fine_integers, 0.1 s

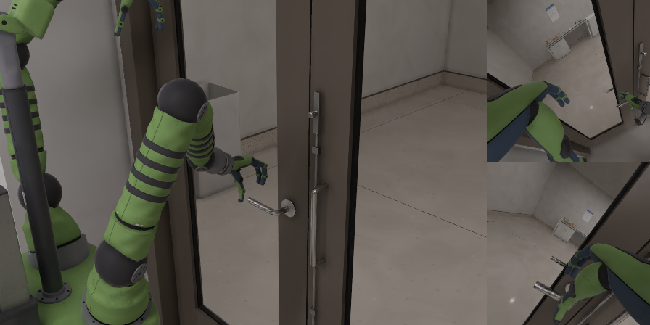R 582 -83 1094, 37 0 -93, 93 0 37, 70, tips 15 -2 145, 23 84 144, 6 84 144. L 404 178 1574, 0 0 -100, -100 0 0, 118, tips 15 27 141, 23 -110 144, 6 -110 144. Camera -440 -1309 1891, 58 71 -40, 76 -64 -3
58227,-8317,109435,20125,20121,3915,7039,1492,-160,14458,2270,8371,14360,632,8386,14358,40433,17763,157358,22194,-22200,-16,11810,1511,2747,14094,2315,-11017,14383,611,-11027,14370

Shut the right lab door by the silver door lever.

54626,-8679,112651,20322,20349,3465,9661,1541,-1366,14506,2270,9792,14363,628,9814,14383,40455,17754,157352,22204,-22213,-4,11810,1511,2747,14094,2315,-11017,14383,611,-11027,14370
